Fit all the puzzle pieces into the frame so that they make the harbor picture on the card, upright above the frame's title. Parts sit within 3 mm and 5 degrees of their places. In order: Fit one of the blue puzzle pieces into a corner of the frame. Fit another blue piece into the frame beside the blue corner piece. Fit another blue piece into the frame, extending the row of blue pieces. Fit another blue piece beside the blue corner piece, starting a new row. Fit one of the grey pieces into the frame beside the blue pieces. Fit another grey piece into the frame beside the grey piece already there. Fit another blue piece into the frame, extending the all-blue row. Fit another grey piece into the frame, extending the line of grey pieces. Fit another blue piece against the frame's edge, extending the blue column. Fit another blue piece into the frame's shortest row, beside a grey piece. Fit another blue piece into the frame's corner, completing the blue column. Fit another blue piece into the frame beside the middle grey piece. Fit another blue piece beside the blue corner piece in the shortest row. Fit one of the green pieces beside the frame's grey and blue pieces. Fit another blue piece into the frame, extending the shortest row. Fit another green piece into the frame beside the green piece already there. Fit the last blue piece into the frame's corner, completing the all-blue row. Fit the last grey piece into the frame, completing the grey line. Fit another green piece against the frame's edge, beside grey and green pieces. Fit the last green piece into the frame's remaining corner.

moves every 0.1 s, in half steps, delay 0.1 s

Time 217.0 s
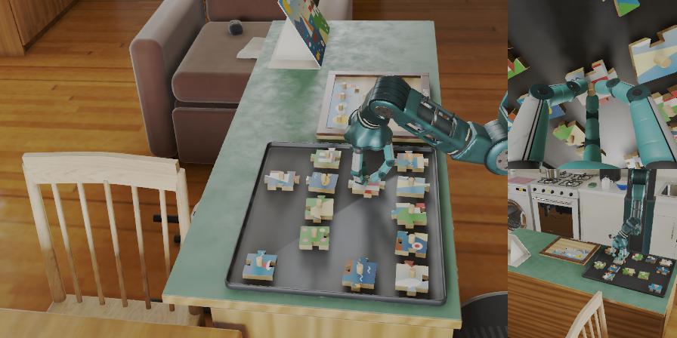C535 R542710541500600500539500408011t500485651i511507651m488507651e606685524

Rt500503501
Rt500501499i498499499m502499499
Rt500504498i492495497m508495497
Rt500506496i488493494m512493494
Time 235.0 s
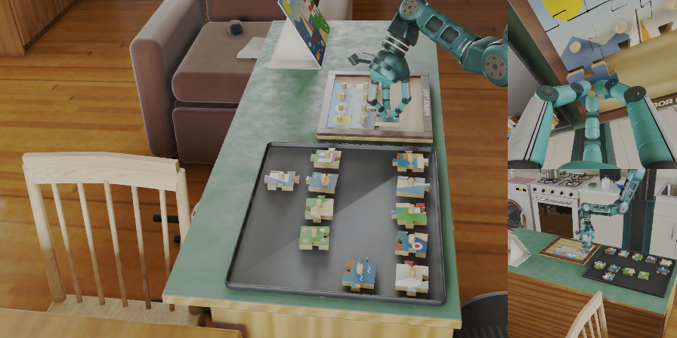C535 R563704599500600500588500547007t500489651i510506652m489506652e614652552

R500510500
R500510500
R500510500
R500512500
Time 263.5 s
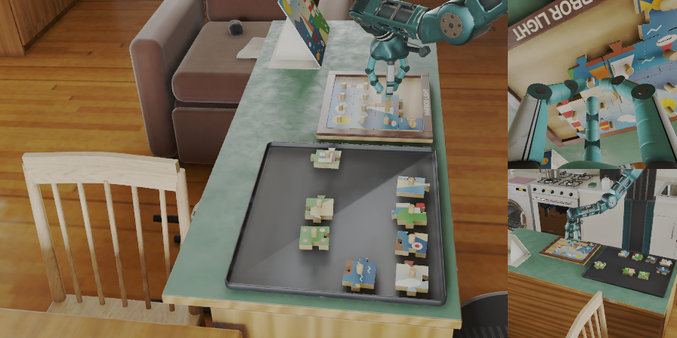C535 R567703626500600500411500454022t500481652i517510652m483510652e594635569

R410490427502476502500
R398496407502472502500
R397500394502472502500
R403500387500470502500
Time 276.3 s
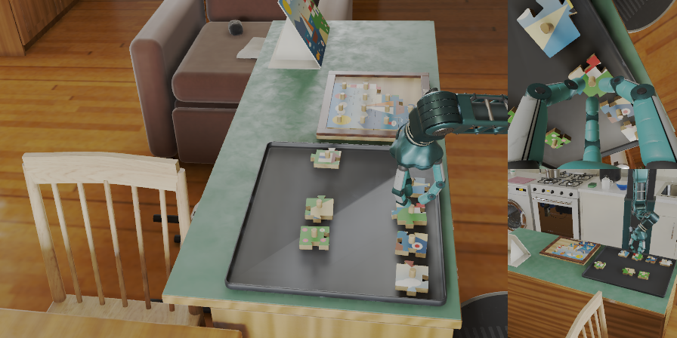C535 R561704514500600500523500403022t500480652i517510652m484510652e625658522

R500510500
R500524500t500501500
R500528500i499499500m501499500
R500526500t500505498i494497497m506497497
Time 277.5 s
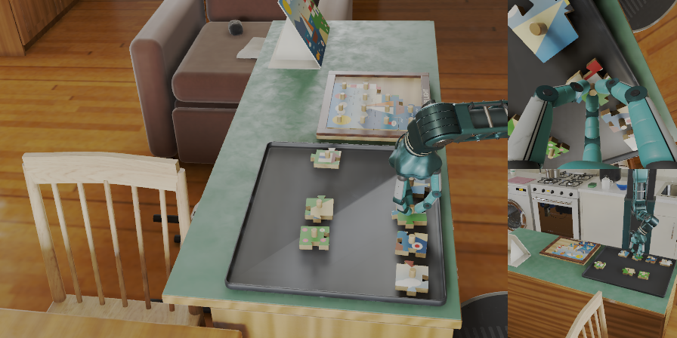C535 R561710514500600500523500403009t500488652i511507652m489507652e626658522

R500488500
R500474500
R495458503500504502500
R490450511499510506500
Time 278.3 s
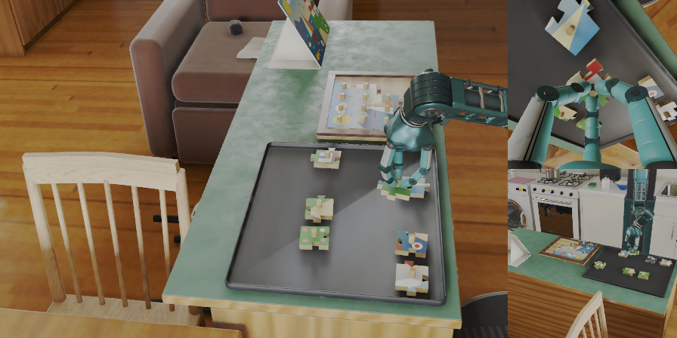C535 R554698524483599499493498400007t500489652i511506652m489506652e624658522

R437490599489588543500
R441492600485588544500
R447494601479588543500
R453494602475588541500
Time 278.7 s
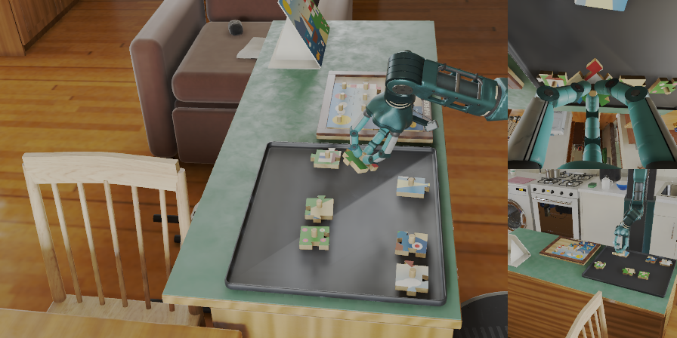C535 R540696545455589509438477425007t500489652i511506652m489506652e619657524

R463496603472590538500
R471498605466590537500
R481498604460590534500
R492498602457590529500
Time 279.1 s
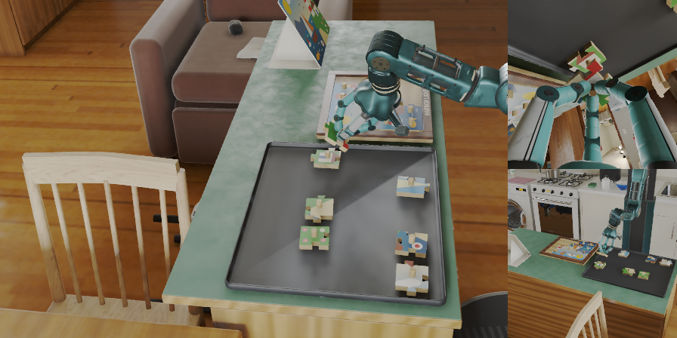C535 R532695568443578524418445484007t500489652i511506652m489506652e612656530

R506498600453590527500
R517498598452592523500
R525500595450592520500
R532502592449592516500
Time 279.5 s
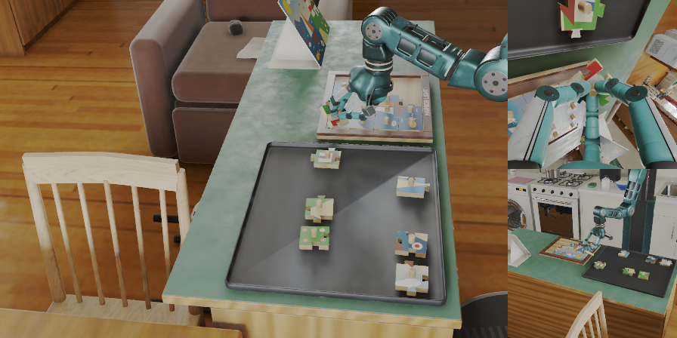C535 R534695590448578535443438555007t500489652i511506652m489506652e607653541

R542502590449592512500
R547500587450592510500
R553502584452594508500
R558504582455594505500
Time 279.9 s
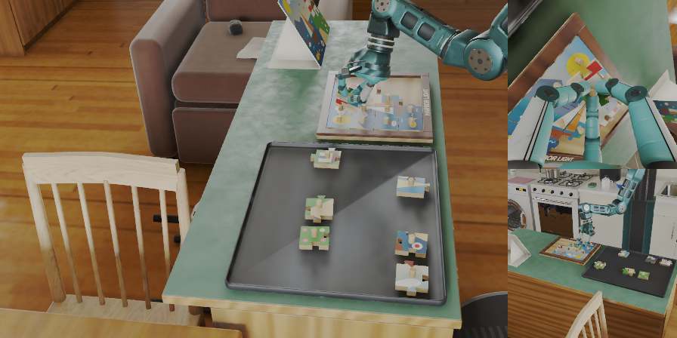C535 R543695609465587533502465594007t500489652i511506652m489506652e605648554

R560506581455596501500
R562506581458596499500
R564508579460596496500
R567510578463596492500
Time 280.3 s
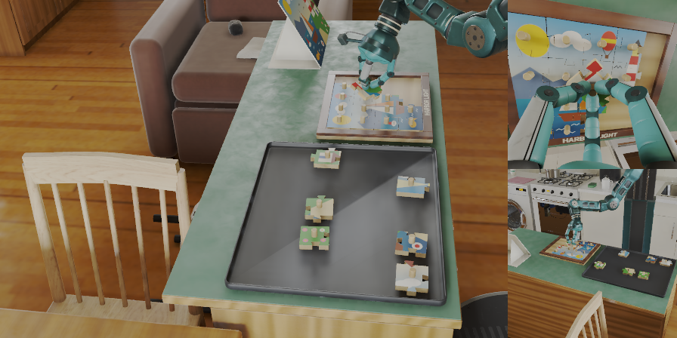C535 R557697626484597521565494576007t500489652i511506652m489506652e608643567

R560510570467590491500
R553510561473578492500
R536514540483554493500
R521518522491530494500
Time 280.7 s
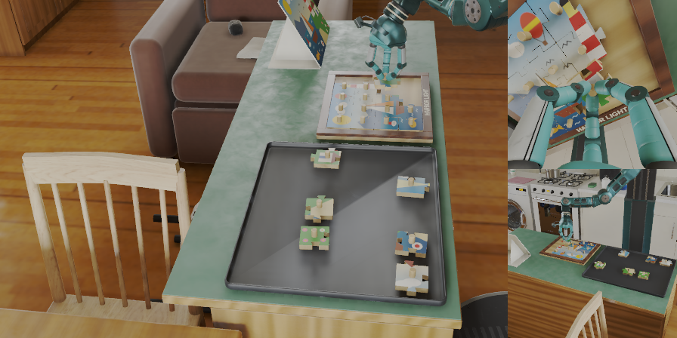C535 R569699640498600502597501524007t500489652i511506652m489506652e610634580

R507520507496512497500
R502516502
R500510500502500500500
R500504500
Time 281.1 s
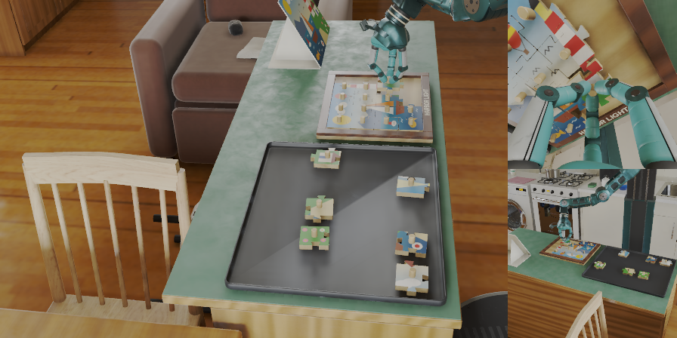C535 R571703641500600500599500515007t500489652i511506652m489506652e610631584

hold
hold
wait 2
R498502500500502500500
R498506498
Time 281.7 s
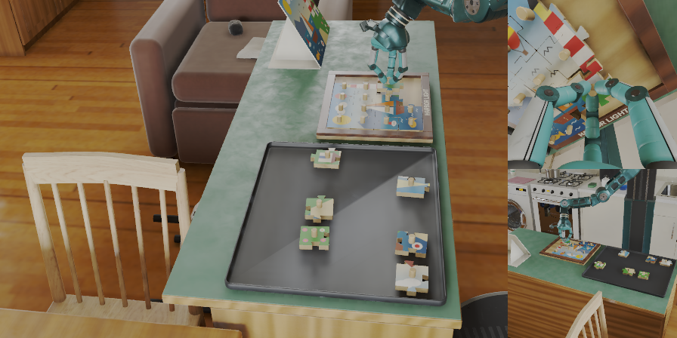C535 R571704641500600500599500516007t500489652i511506652m489506652e610631583

R500510498
R500512500
R500510500
R500510500
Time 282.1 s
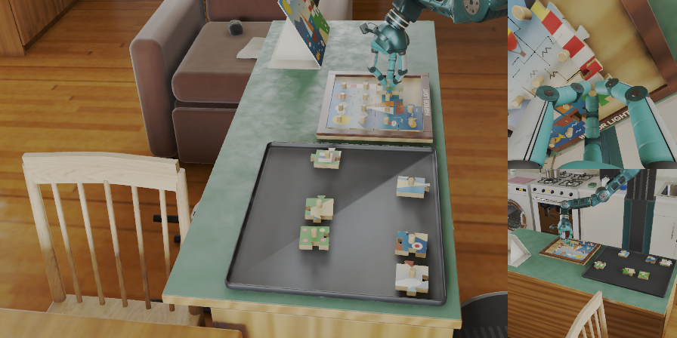C535 R571706641500600500599500515007t500489652i511506652m489506652e610631584

R500512500
R500510502
R500508502
hold
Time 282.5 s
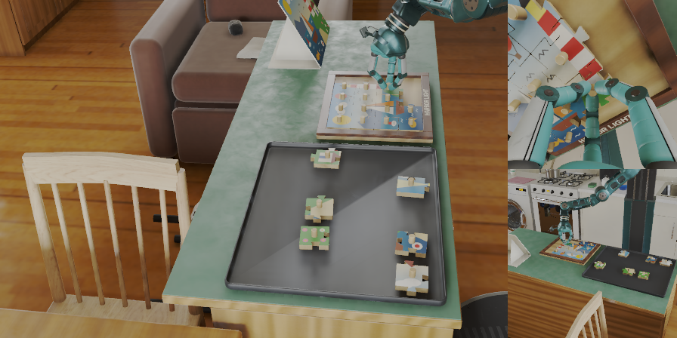C535 R571708641500600500599500515007t500489652i511506652m489506652e610629585

hold
Rt500506497i493497497m507496497
Rt500502499i498499499m502499499
Rt500499500i501500500m499500500
Rt500499500m499501500
Rt500498500i501501500m498501500
R500500500t500498500i502501500m498501500
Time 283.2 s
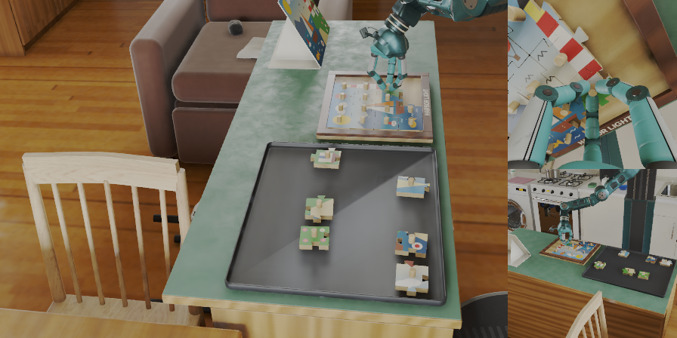C535 R571708641500600500599500515010t500487652i512507652m488507652e610629585

Rt500494500i505503500m496502500
Ri504502500
hold
Rt500498500m498501500
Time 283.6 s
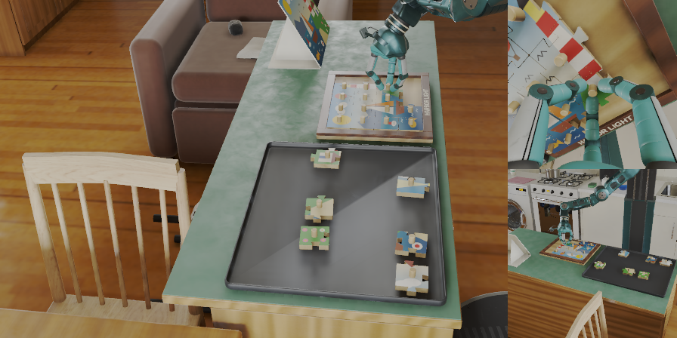C535 R571708641500600500599500515020t500482652i516509652m484509652e610629585

hold
Ri501500500
R500498500
R500496500
R500494498
R500488498
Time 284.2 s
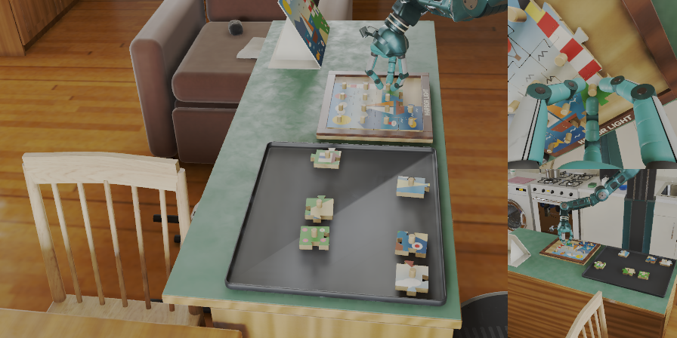C535 R571708641500600500599500515022t500480652i517510652m483510652e610629585

R498480500
R492470497500498500500
R480468487500496498500
R448476459504494499500
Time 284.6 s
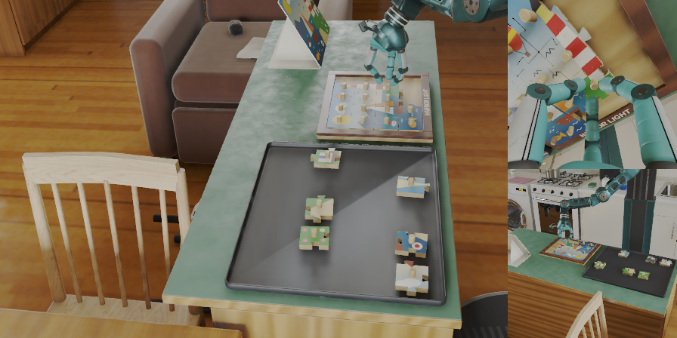C535 R570703641500600500599500515022t500480652i517510652m483510652e610631583

R414486431508490499500
R398494407509488497500
R396496394509488497500
R405498383506488499500
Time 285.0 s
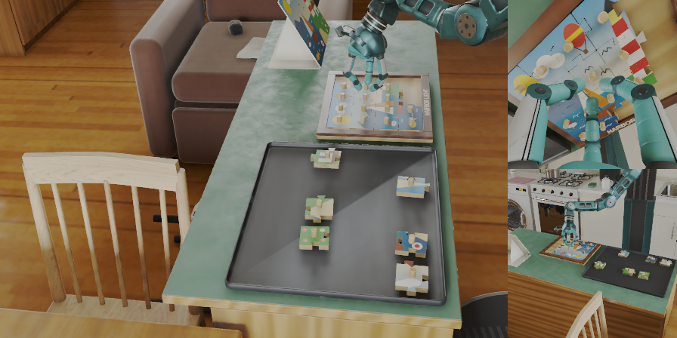C535 R552700625501600506597498523022t500480652i517510652m483510652e604638572

R416498377504488501500
R428498371504488503500
R438498367502488502500
R450498360500488502500
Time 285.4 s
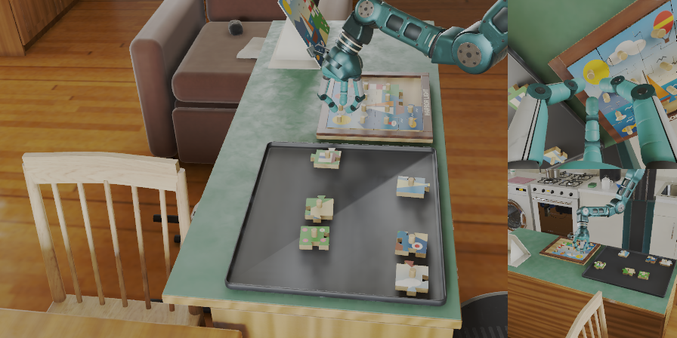C535 R533700595500600510595497532022t500480652i517510652m483510652e600647552

R458500356500488502500
R471500354500488502500
R483500351498488502500
R496500351498488502500
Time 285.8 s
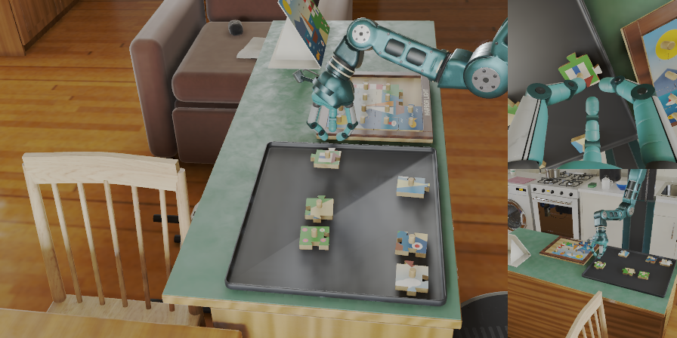C535 R526699568498599510592498539022t500480652i517510652m483510652e601651541

R507500353496488499500
R522500354496488499500
R531500355494488501500
R545502359494486501500
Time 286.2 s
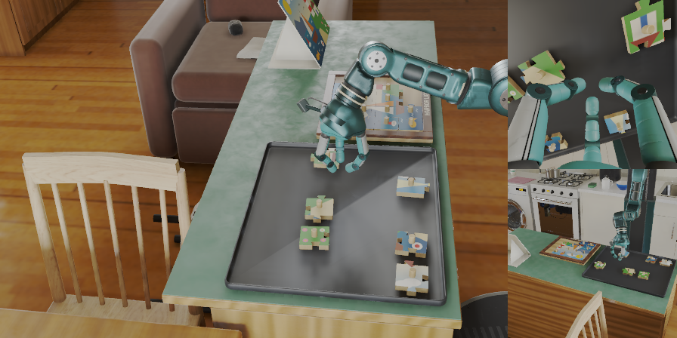C535 R529699536497600508588498547022t500480652i517510652m483510652e608655530

R556502365494486499500
R572504370492488497500
R581504377492488497500
R581504398492488497500
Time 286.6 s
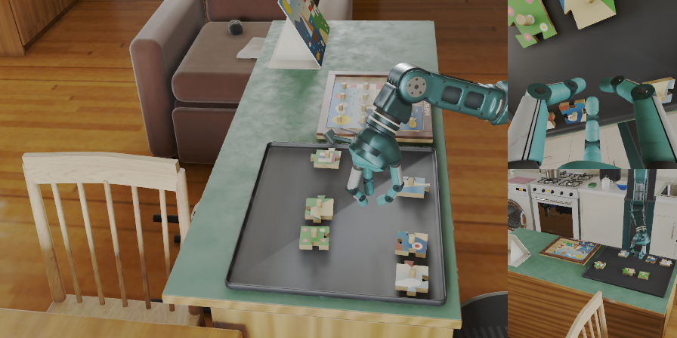C535 R542700507498600504583500556022t500480652i517510652m483510652e620657523

R574504419495490495500
R553510448495492495500
R531516473
R512518490
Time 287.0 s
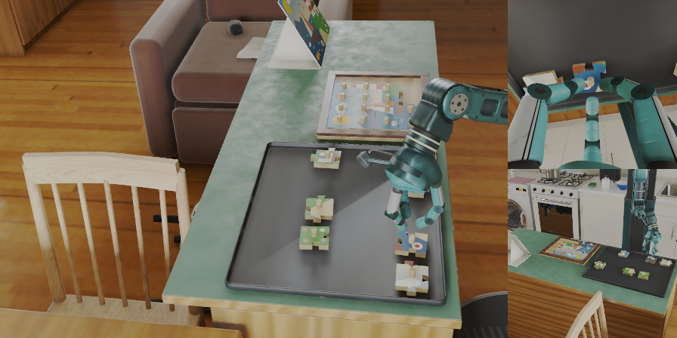C535 R556701492500600500579500561022t500480652i517510652m483510652e630658524

R503516496
hold
hold
hold
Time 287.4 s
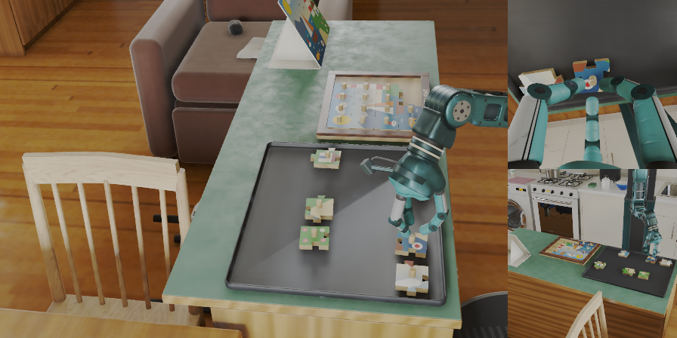C535 R557704491500600500579500561022t500480652i517510652m483510652e632658524

R500514502
R500526502t500502500i498499500m501499500
R502530500i497499499m502499499
R500524500t500505498i493496497m507496497
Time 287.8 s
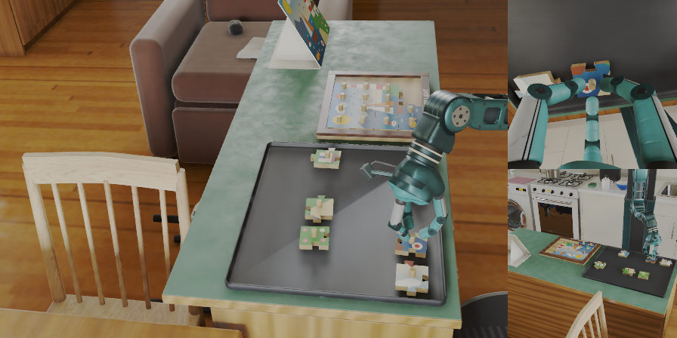C535 R557707491500600500579500561021t500481652i516509652m483510652e632658524

R500514500t500503501i497498501m503498501
Rt500503501
Rt500502501i499499502m501499502
Rt500501500i499500500m501500500
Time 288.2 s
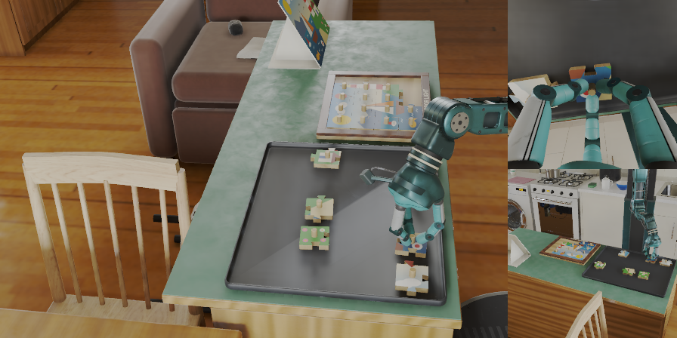C535 R557710491500600500579500561013t500485653i513507653m487508653e633658524

Rt500504498i495497497m505497497
Rt500508497i491495495m509495495
Ri491495495m509495495
R500498500t500507497
R500486500i491495496
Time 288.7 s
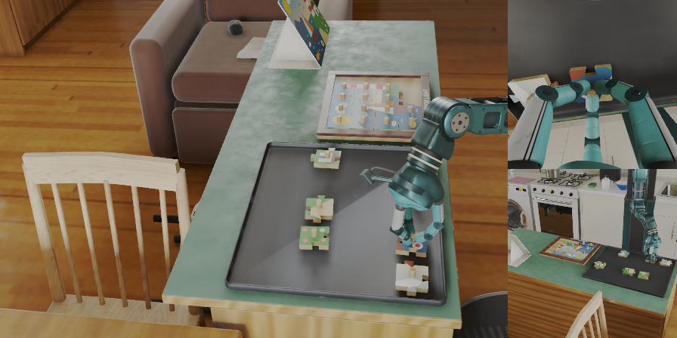C535 R557710491500600500579500561008t500488652i510506651m489506651e633658525

R498470502m508495496
R495456507502500500500
R487450518i491495495
R467460551506500499500t500507496m509495495
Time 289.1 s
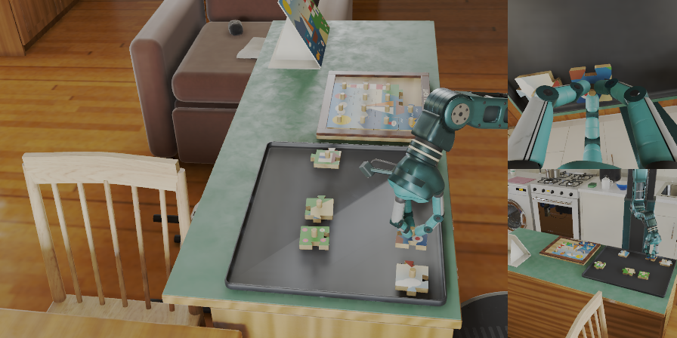C535 R556704492500600500579500561007t500488652i510506652m490506651e632658524

R448476587512502500500i490495494
R439486616514502498500
R443492629512500498500
R454496636513500496500
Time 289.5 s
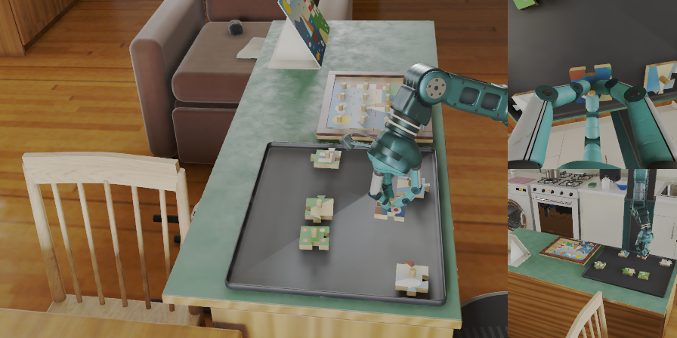C535 R547698508500600507580496560007t500488652i510506652m490506651e624658523

R466496638513500496500
R477496642511498496500
R489498642509498495500
R501500644507498495500
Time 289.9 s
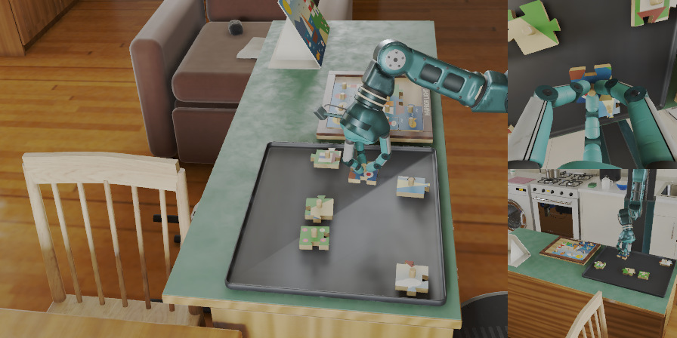C535 R539697538503599514579489560007t500488652i510506652m490506651e614656528

R511502644503498494500
R526502642501496494500
R536502640501496494500
R547502633499496496500
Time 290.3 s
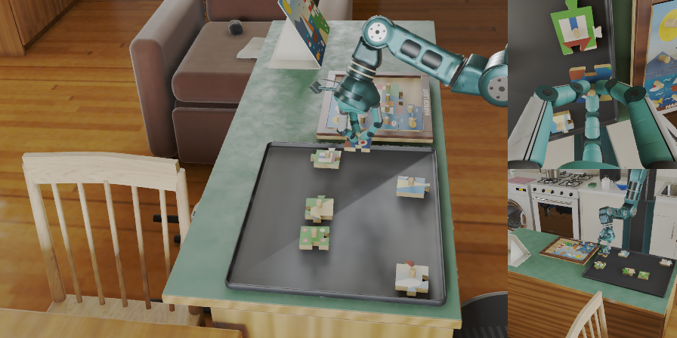C535 R542698569507598517577484562007t500488652i510506652m490506651e607653539

R558502631496496497500
R571504625494496499500
R580504620492496501500
R591504612489496504500
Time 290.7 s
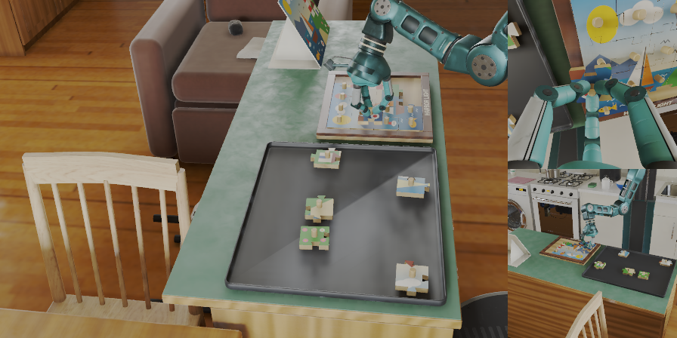C535 R554698597508599514575485564007t500488652i510506652m490506651e606649553

R599502603487496506500
R598502585487496508500
R585502564489498508500
R558510540493500505500
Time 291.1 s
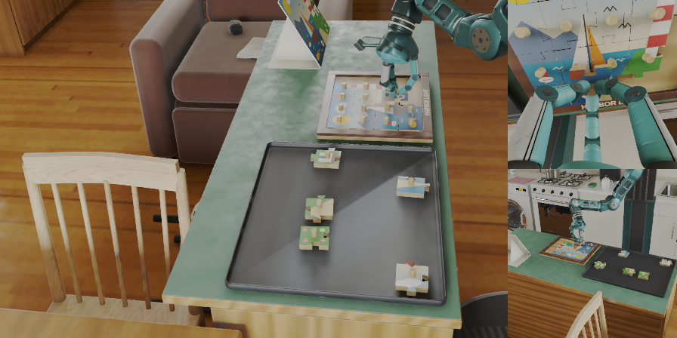C535 R574699619503600504573495568007t500488652i510506652m490506651e612644568

R531518519495500503500
R511520506
R502516502
hold
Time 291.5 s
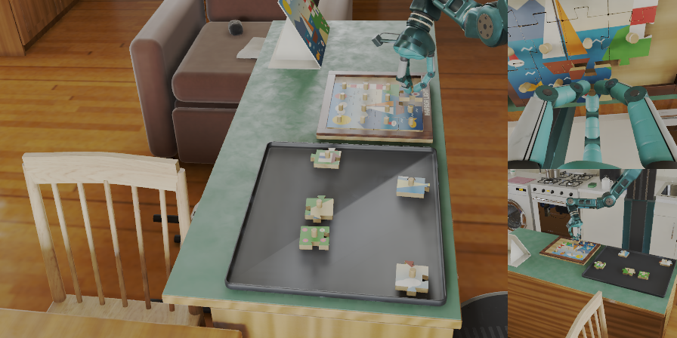C535 R582702624499600500573501568007t500488652i510506652m490506651e616641574

R500502500
hold
hold
hold
R498502500
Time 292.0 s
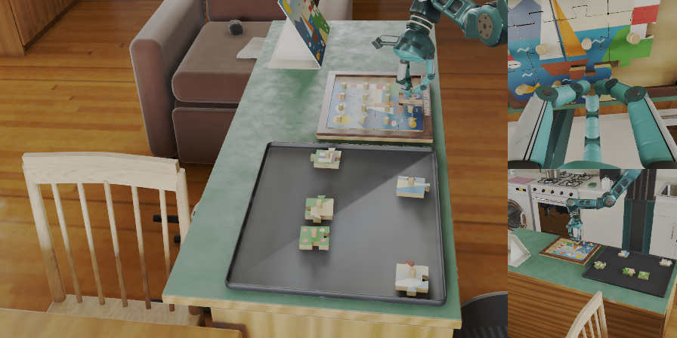C535 R582704624500600500573500568007t500488652i510506652m490506651e616641574

R498504500
R500506500
R500508500
R500512500
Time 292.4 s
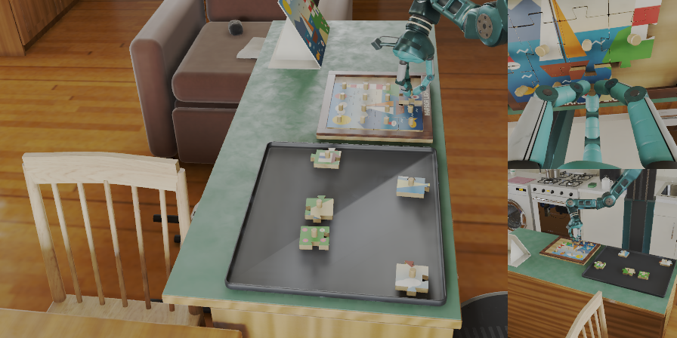C535 R582704624500600500573500568007t500488652i510506652m490506651e616641574

R500512500
R500510500
R500510500
R500510500
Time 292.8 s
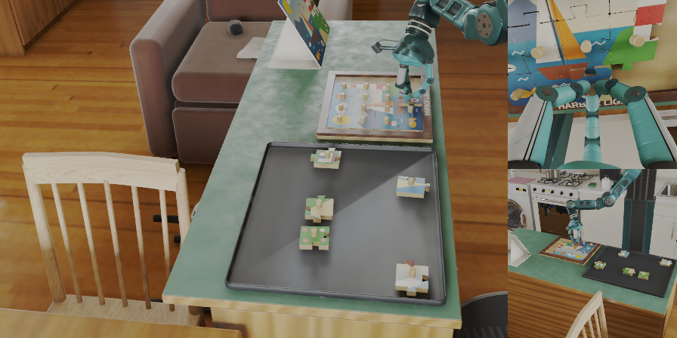C535 R582707624500600500573500568007t500488652i510506652m490506651e616640574

R500508500
hold
hold
Rt500505497i493496496m507496496
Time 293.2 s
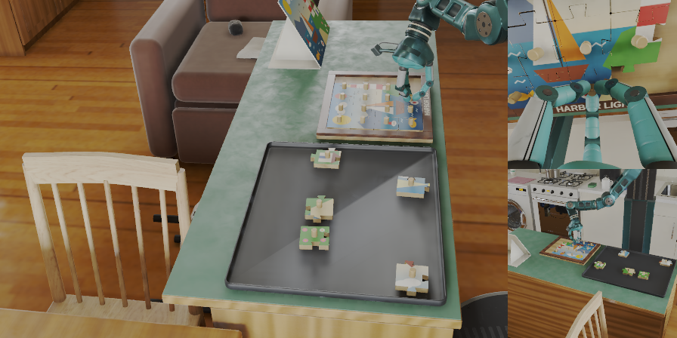C535 R582708625500600500573500568008t500487652i511506652m489506652e616640575

Rt500502499i497499499m502499499
Rt500499500i501500500m499500500
Rt500499500m499501500
Rt500498500i502501500m498501500
Rt500498500i502501500m498501500
Rt500496500i504502500m497502500
R500498500i504502500m497502500
Rt500497500
Rm498501501
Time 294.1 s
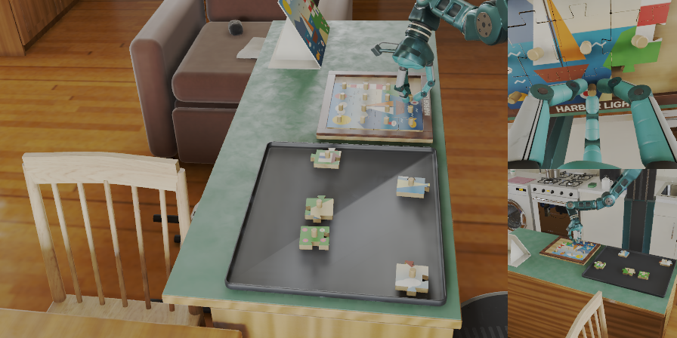C535 R582708624500600500573500568017t500483652i514508652m486508652e616640575

Ri502501501m498501501
Rt500499501
hold
R500496500
R500494500
R500488498
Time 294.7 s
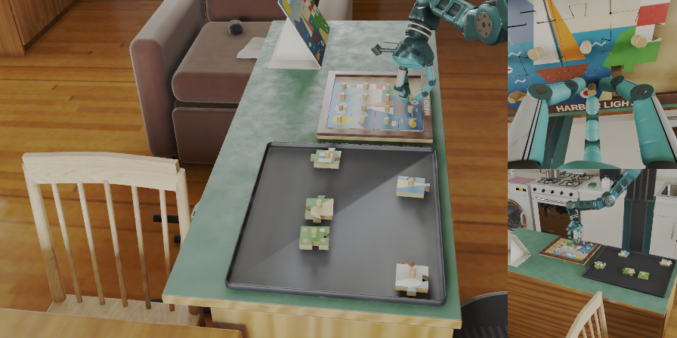C535 R582708625500600500573500568022t500480653i517510653m483510652e616640574

R500480498
R492472497500502498500
R477470490503504496500
R440478468508506491500
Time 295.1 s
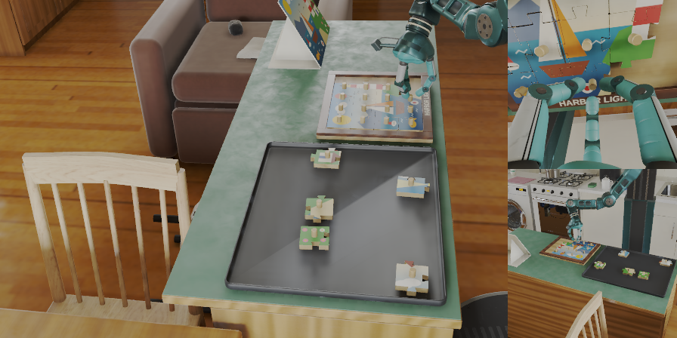C535 R582704624500600500574500567022t500480653i517510653m483510652e615641574

R403488446510510487500
R383496424512512488500
R379498410511514492500
R387498399509516495500
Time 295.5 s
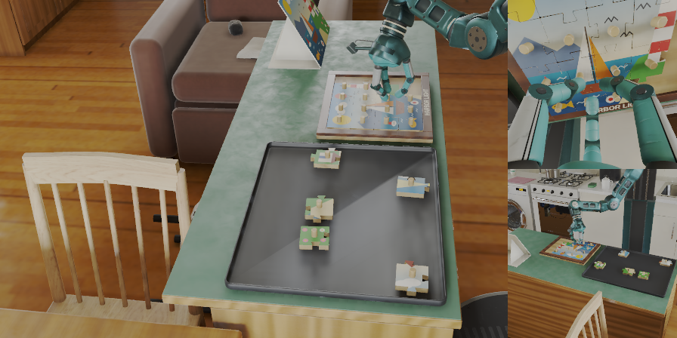C535 R564701614508599507578489562022t500480653i517510653m483510652e607644565

R394496392508516499500
R403498385506514503500
R410500378503512505500
R419500374499512506500
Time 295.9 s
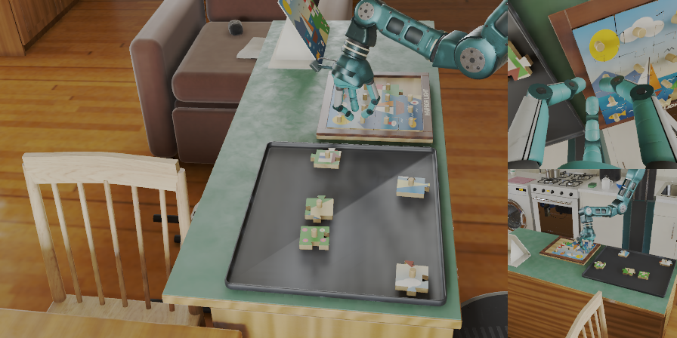C535 R541700591511599512584484552022t500480653i517510653m483510652e600647552

R428500369497512508500
R436498366496512510500
R443500361494510509500
R454502357492508509500
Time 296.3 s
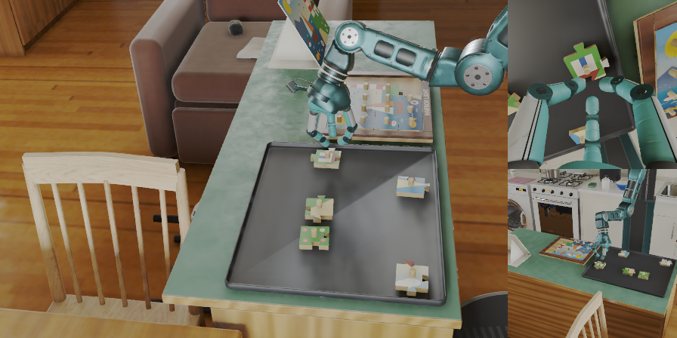C535 R525700564508599510589488545022t500480653i517510653m483510652e596649540

R462502358491508509500
R472502370489506508500
R480502387489504508500
R490508425
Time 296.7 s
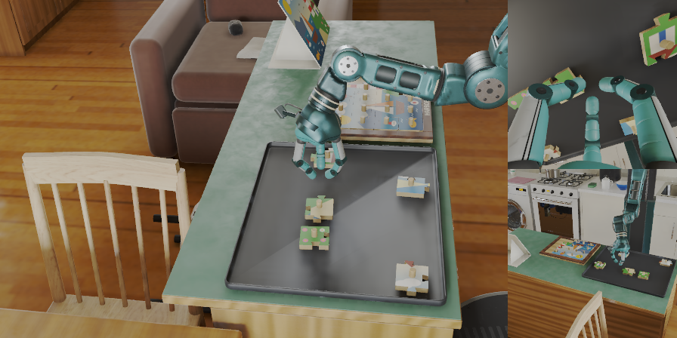C535 R516701534503600504591496540022t500480653i517510653m483510652e596650529

R494514461495502503500
R498516486
R501514496
R500510500
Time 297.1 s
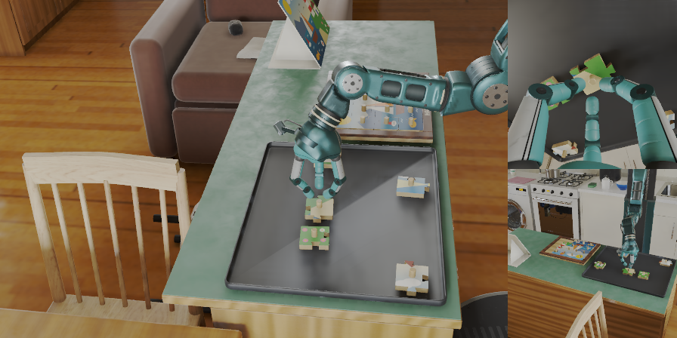C535 R515703523500600500592500539022t500480653i517510653m483510652e597651526

hold
hold
hold
R500512500
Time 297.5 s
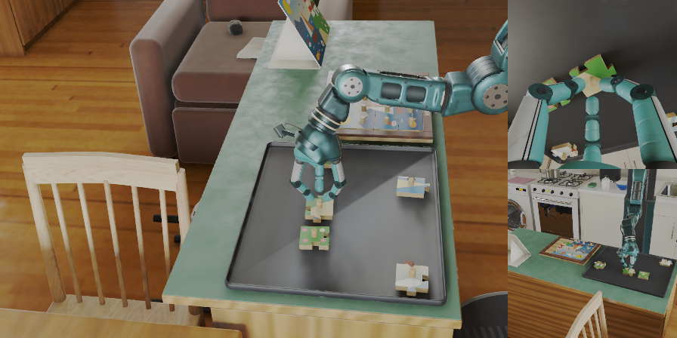C535 R515704523500600500592500539022t500480653i517510653m483510652e597651526

R502526502t500502500i498499500m502499500
R502530502t500504498i495497498m504498498
R500522500t500503500i498499500m502499500
R500512500t500505500i496497500m504498500
